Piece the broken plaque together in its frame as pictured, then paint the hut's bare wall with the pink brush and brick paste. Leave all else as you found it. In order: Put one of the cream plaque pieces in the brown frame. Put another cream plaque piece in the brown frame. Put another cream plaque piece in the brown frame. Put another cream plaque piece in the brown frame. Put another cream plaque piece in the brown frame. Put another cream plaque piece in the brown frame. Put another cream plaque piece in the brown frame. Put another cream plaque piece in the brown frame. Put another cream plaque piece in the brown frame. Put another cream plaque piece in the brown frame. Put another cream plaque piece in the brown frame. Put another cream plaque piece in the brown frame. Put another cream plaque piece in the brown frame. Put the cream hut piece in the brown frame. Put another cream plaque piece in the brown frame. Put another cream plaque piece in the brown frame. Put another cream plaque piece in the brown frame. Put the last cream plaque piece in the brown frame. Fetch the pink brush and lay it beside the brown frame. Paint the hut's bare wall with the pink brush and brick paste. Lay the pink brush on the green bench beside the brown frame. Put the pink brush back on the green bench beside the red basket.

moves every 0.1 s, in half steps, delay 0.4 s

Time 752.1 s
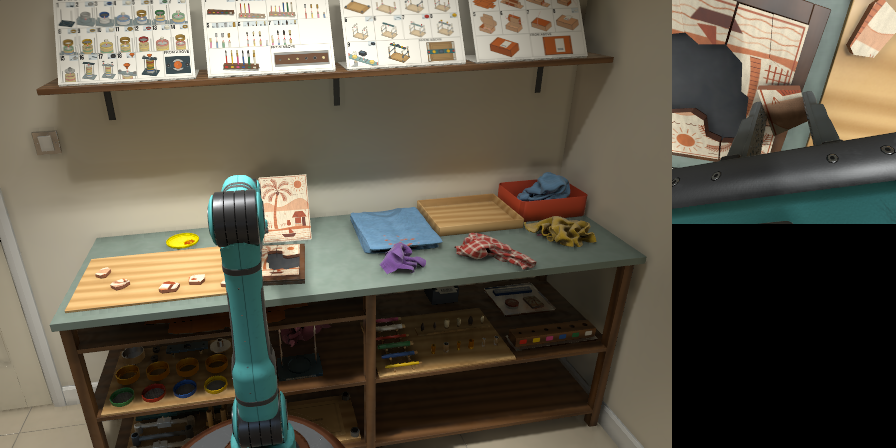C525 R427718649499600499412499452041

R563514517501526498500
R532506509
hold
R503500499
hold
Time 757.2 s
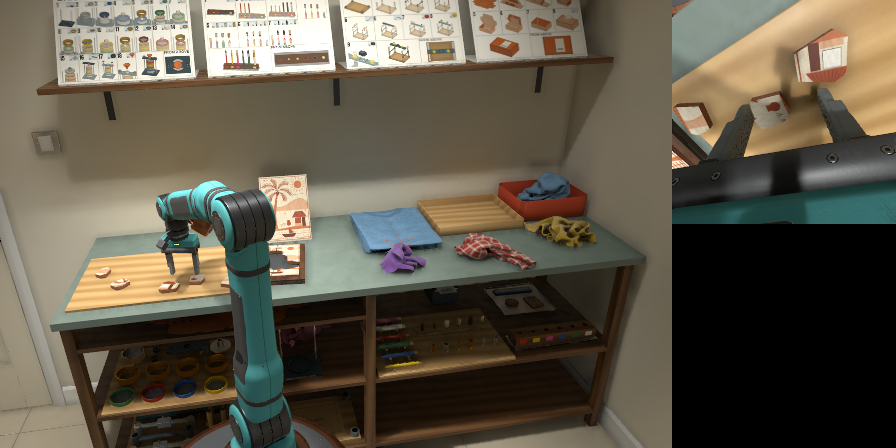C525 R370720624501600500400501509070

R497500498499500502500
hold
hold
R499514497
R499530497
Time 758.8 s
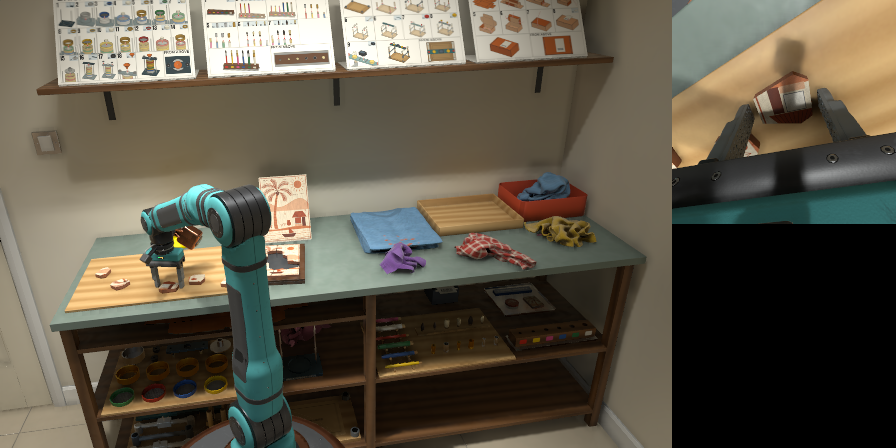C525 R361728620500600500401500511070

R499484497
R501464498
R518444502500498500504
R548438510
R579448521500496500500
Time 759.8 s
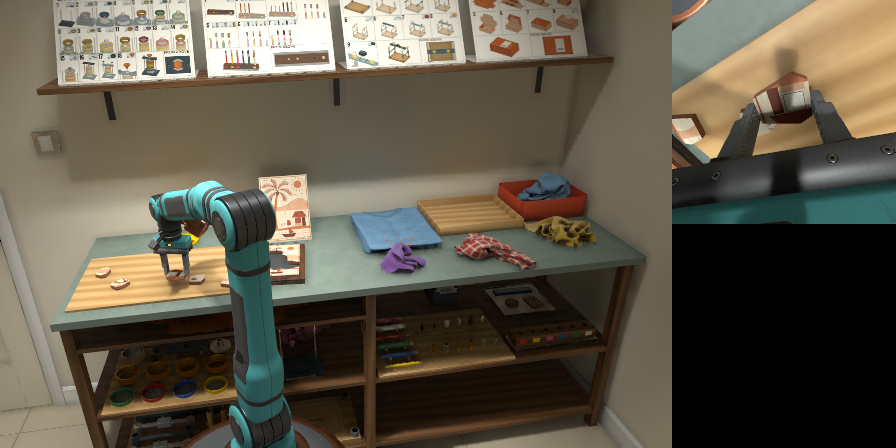C525 R370718623499600499400499509055

R620500533501494498500
R620500533502494497500
R621500531502494497500
R622500532501494498500
R622500532501494498500
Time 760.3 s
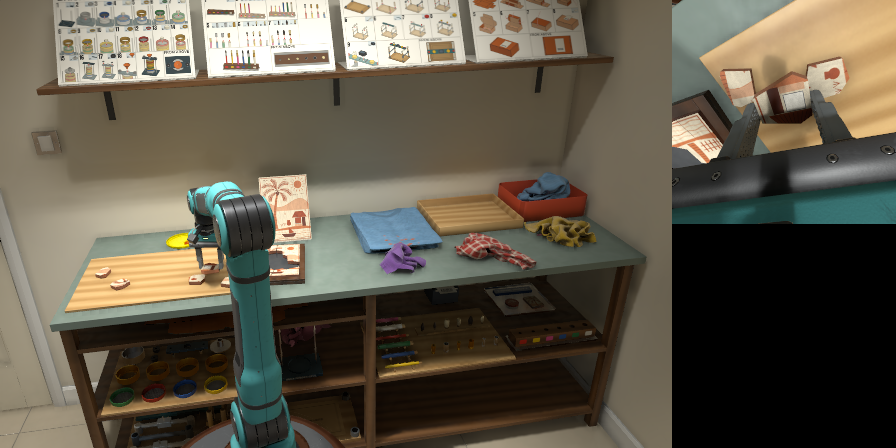C525 R396718631499600499400499505055

R621500534501494498500
R620504533501494498500
R620506533501494498500
R618512532501494498500
R612516530499494497500
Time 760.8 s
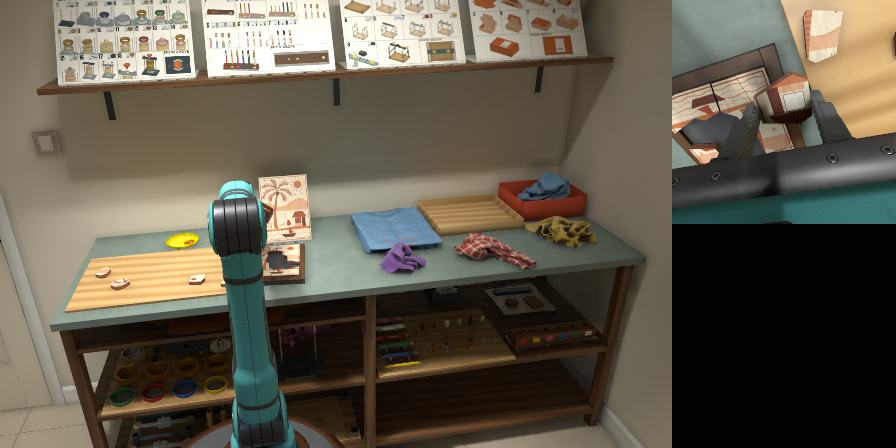C525 R425718640499600500400499500055

R595518526
R569516519499496497500
R541510510
R519504503
hold
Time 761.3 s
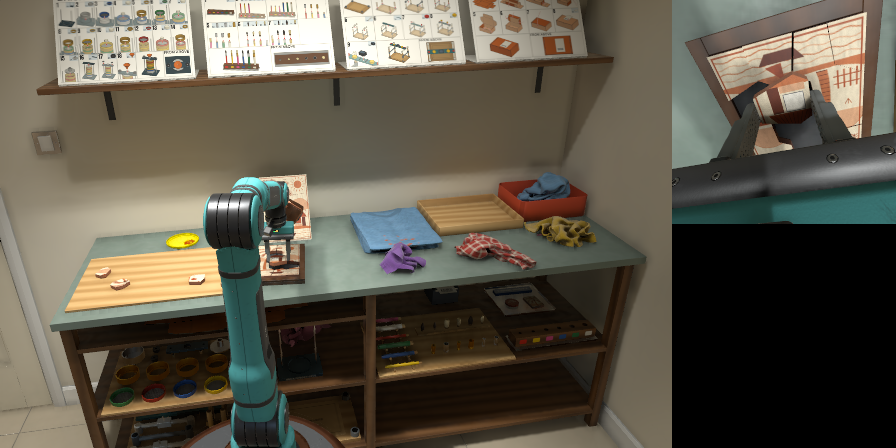C525 R448721647499600499400499496055

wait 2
R501500498
R501502498
R501504498
R501506498
R499508497
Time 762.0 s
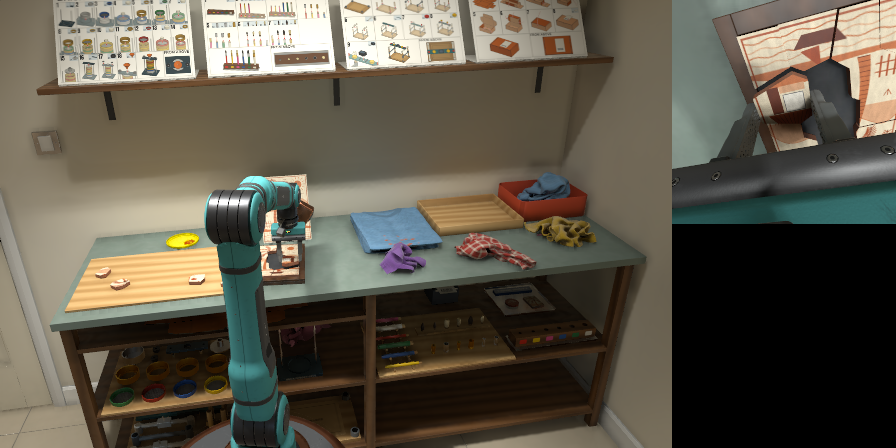C525 R456723649500600499400500494055

R499510497
R499508497
R501508498
R501508498
R501510498
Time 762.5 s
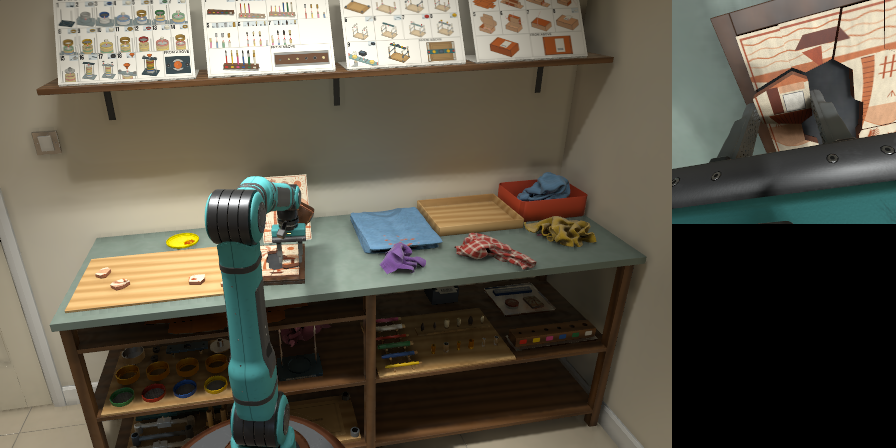C525 R456724649500600499400500494055

R501508498503502499500
R502502497
R503498495
hold
R502498497
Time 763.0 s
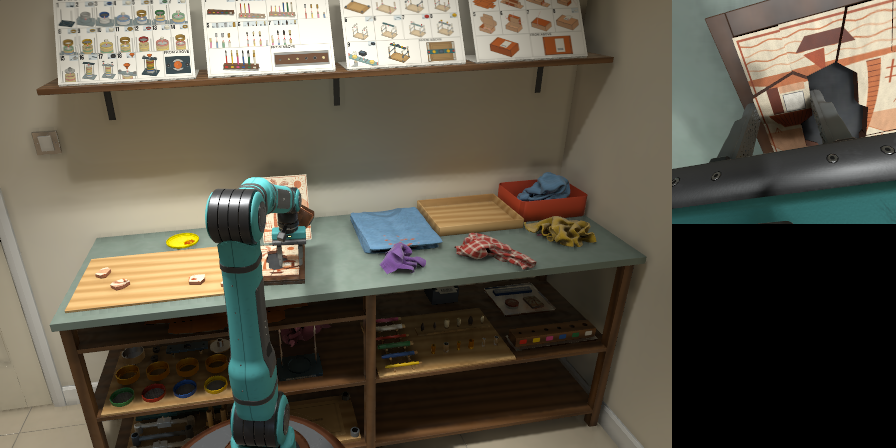C525 R456727649500600499400500494055

hold
hold
R502498497500500500511
hold
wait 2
R497486498
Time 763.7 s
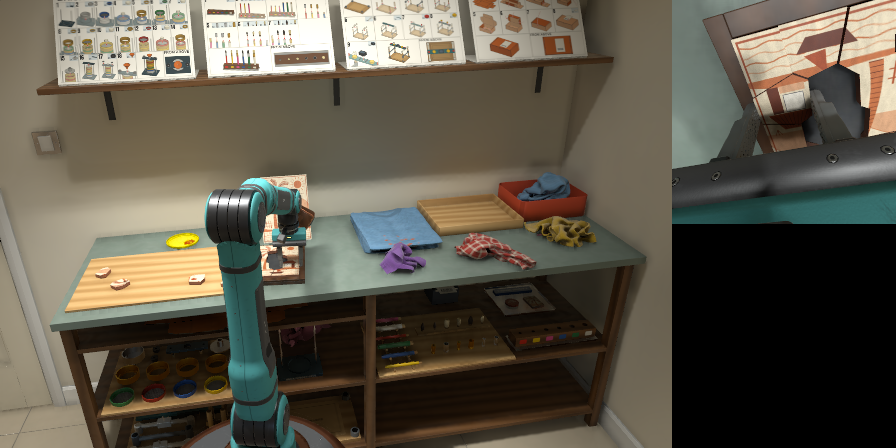C525 R456727649500600500400500495055

R495466497
R474452492498498499500
R443452484500496500500
R409464479500494500500
R391480474500492500500
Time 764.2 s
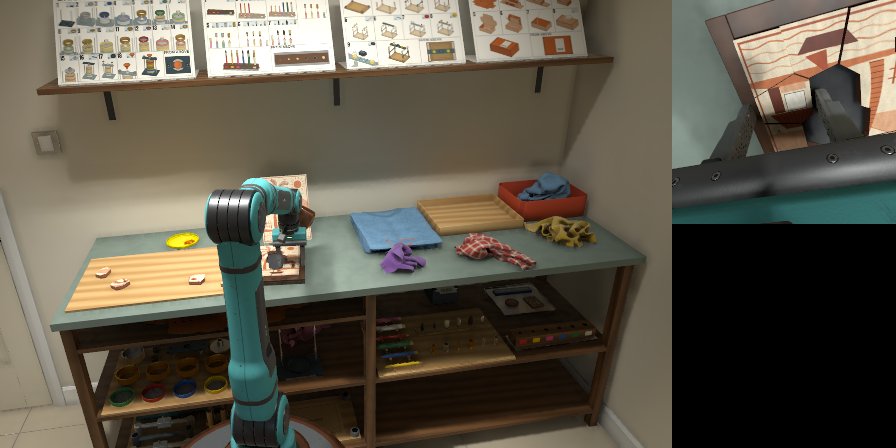C525 R456726649500600500400500495066

R383492471500492500500
R382498473499492502500
R380498472499492502500
R380498472499490502500
R379500469501490503500
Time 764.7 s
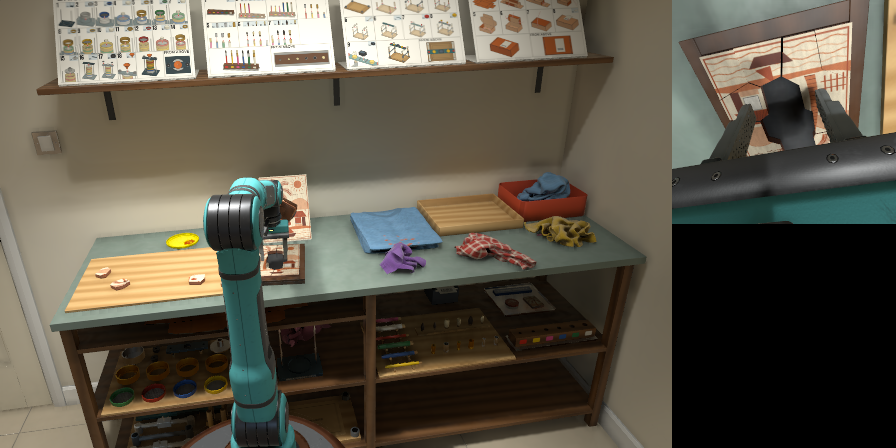C525 R437719644501600500400501490066

R381500470501492503500
R381500470501492503500
R380502472499492502500
R382506473499492502500
R386510473499492502500
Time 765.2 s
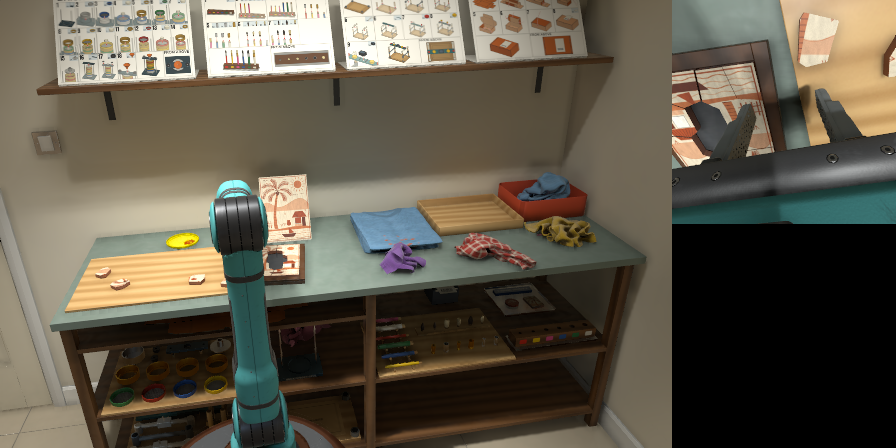C525 R413719638501600500401501484066

R406510476501494503500
R431508481501494503500
R460504488
R480502494
hold
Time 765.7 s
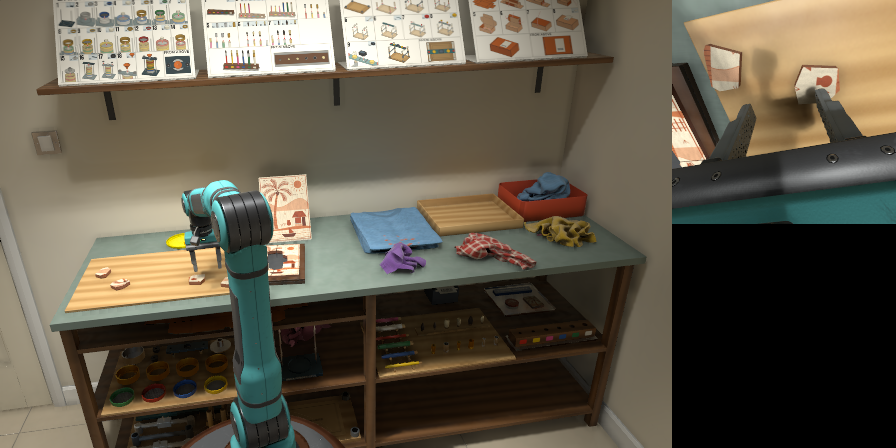C525 R385720632501600500403501478066

hold
hold
R501512498
R501526498
R501534498
R501528498
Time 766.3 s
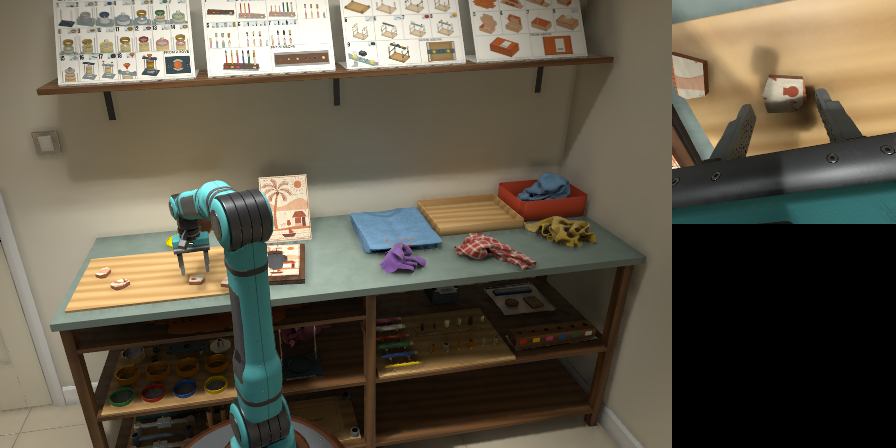C525 R380721631500600500403500476066

R501516498
hold
hold
hold
R499498497500500500479
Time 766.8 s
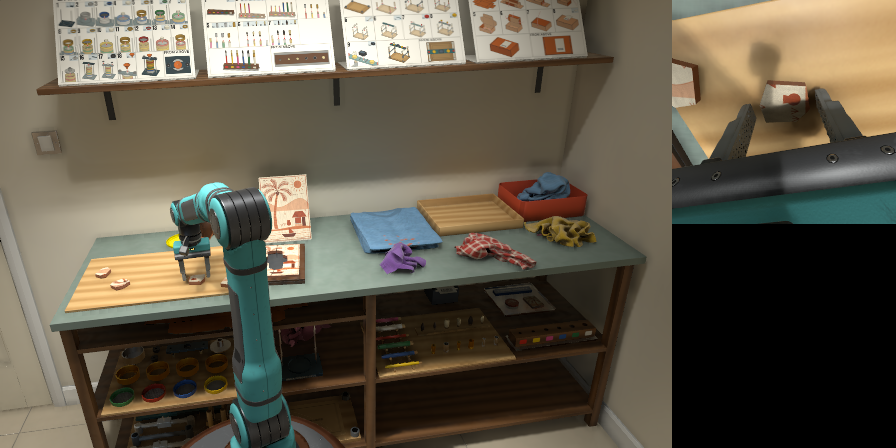C525 R380727631500600500403500476066

hold
hold
hold
R501486498
R503464499500500500493
R519446503500486500504
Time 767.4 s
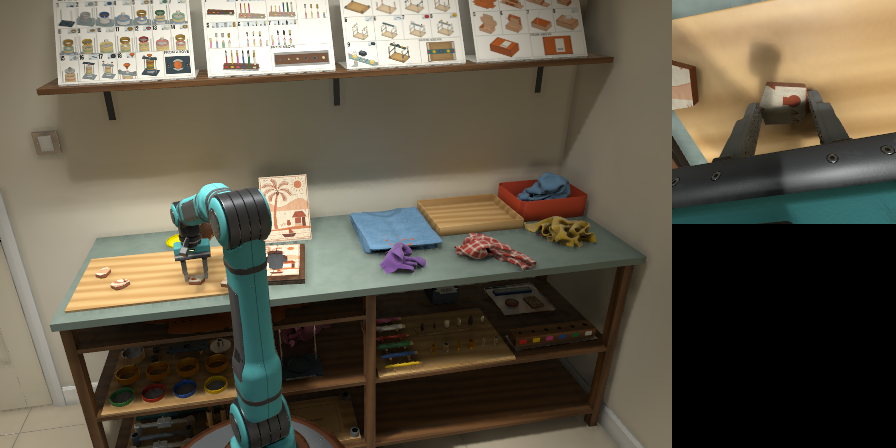C525 R380728631500600500403500476051

R548438510500464500500
R582450518500442500500
R603470525500426500500
R614490527501416498500
R617500529501412498500
R620502528501412498500
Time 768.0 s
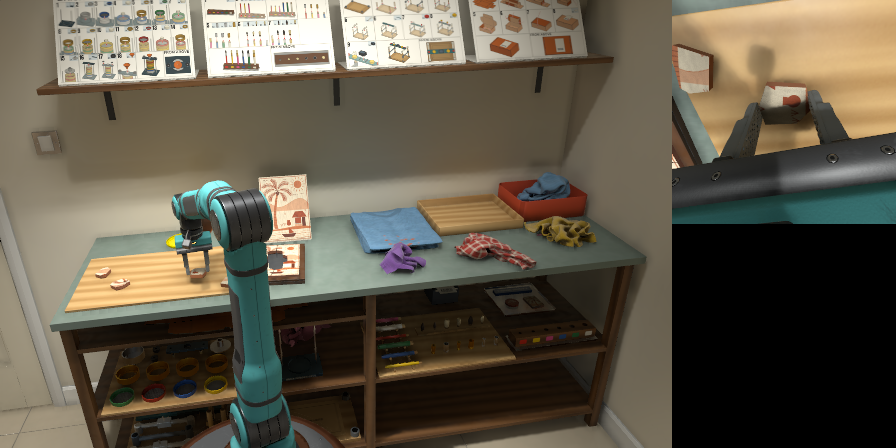C525 R383720632500600500405500468051

R622502530501412498500
R622502530501412498500
R620504528501412498500
R616510528500414500500
R611516527500418500500
